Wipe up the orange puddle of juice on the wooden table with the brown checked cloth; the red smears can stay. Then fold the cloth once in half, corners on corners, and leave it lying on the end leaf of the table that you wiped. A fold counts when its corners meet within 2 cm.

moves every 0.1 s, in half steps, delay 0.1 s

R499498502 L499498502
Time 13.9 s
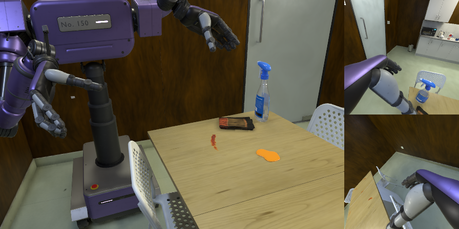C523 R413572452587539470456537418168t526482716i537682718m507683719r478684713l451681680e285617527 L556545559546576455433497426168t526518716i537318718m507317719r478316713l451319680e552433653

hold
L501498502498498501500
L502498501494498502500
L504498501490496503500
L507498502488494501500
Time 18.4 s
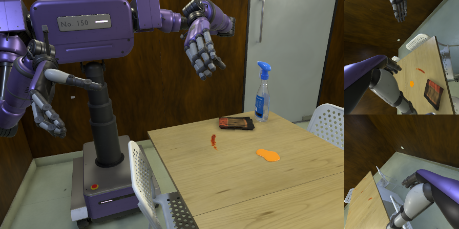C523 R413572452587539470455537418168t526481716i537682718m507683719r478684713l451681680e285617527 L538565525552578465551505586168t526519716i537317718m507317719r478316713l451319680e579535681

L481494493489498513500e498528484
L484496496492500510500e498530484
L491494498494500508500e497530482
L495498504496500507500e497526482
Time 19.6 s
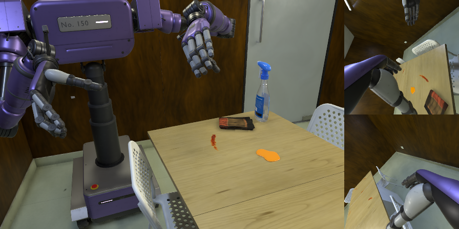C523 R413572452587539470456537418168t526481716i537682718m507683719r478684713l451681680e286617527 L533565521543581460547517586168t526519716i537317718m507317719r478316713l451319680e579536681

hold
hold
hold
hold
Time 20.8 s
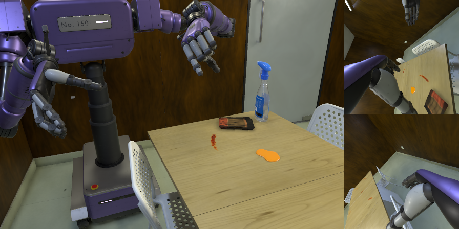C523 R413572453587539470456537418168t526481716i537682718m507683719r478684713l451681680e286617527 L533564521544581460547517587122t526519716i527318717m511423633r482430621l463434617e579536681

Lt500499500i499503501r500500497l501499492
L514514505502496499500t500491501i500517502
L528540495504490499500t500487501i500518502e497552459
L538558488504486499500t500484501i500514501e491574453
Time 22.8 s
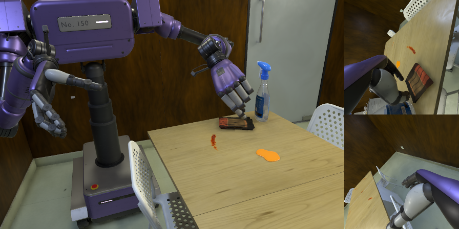C523 R413572452587539470456537418168t526481716i537682718m507683719r478684713l451681680e286617527 L570613513556582490515502599032t526461717i526380720m511424630r482430616l463431605e573565669

Lt500490499i500507498m500500499r500500498l500500498
Lt501486498i501511498m500500495r500499496l501499496
R501498502 L501500504t501483496i502518496m500501494r500500495
Lt499505502i499492502m499500503r500500503l501501502
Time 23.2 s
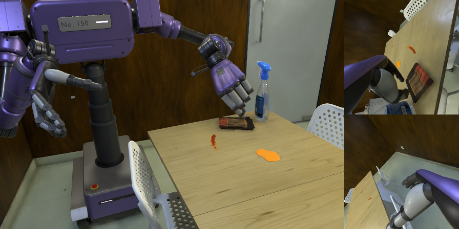C523 R413572452587539470456537418168t526481716i537682718m507683719r478684713l451681680e285617527 L570612513557582489516502599012t527447716i528392717m511424625r483429612l463431601e573564669

L511506503i499486503m499500504r500500504l500500503
L529520500m499500504r500500504l500500503
L533530499m499499502r500500502l501500501
L521534501l501501501
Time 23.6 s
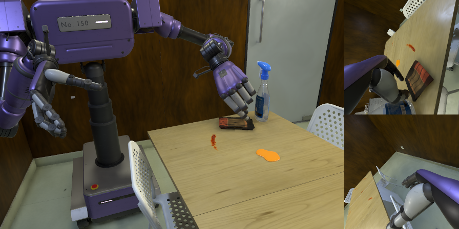C523 R413572452587539470456537418168t526481716i537682718m507683719r478684713l451681680e286617527 L574616512557582490515502599025t526454718i528382719m510424629r483430615l463431603e573564670

L507528502i500499500
L501524502
L501518502m499500500
L501508504500500500500
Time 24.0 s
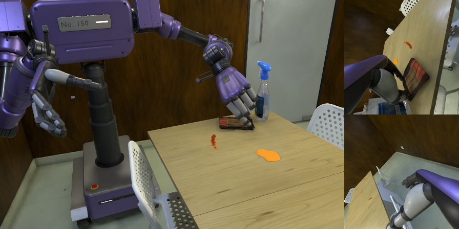C523 R413572453587539470456537418168t526481716i537682718m507683719r478684713l451681680e286617527 L575622512557582489515502599026t525455718i528381719m510424630r483430616l463432604e572566671

Li499500500m500501500
Lt502500499i498500500
Lt503500499
L499504504i498500500m501500500
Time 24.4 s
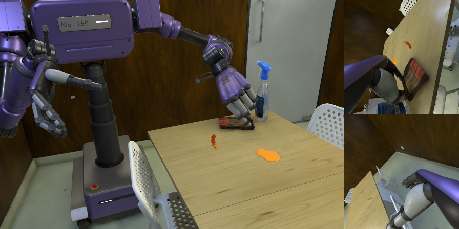C523 R413572452587539470456537418168t526481716i537682718m507683719r478684713l451681680e286617527 L575622512557582490515502599026t525455717i527381719m510424630r483430616l463432604e572566671

L501506502i497500500
L501508502t502498500i499502499m501499499r500499499l500500499
Lt502495500i501506499m500499496r500499496l500499496
Lt503491499i502509498m500501494r500500495l501499495
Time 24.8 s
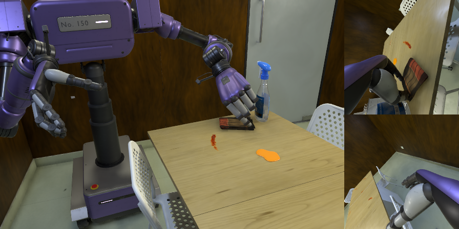C523 R413572453587539470456537418168t526481716i537682718m507683719r478684713l451681680e286617527 L575622512557582490515502599026t524455717i526382719m511424629r483430615l463432604e572567671

L501508504t503491499m500501494r500500495l502499496
Lt503494499m500500494r500500495l501499496
L499508504t502499500i500501500m500500494r500499495l501499496
Lt503491498i501509498m500500495r500499495l500499496
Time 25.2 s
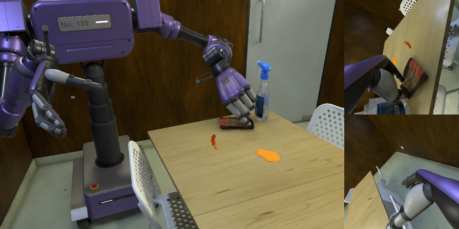C523 R413572453587539470456537418168t526481716i537682718m507683719r478684713l451681680e286617527 L575622512557582490515502599015t524448716i527389717m511424621r483430609l463430598e572567671

L499510504t504479495i503520495m500500495r499499495l500499496
Lt505471492i504527492m500499495r499499495l500499496
Lt504477493i503522493m500499496r499499496l500499496
L501510504t503481494i503519494m500498497r500498496l500499497
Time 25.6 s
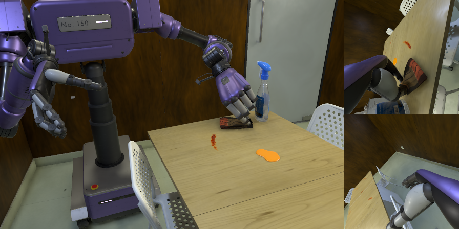C523 R413572453587539470456537418168t526481716i537682718m507683719r478684713l451681680e286617527 L575623512557582489515502599000t526434713i529401715m512424614r483429602l462428592e572567671

Lt503480493i503520493m500498497l500499497
Lt504479493i504521493r500498498
Lt504478493i504522493m499499498r499498498
L502512506i504522492r499498498
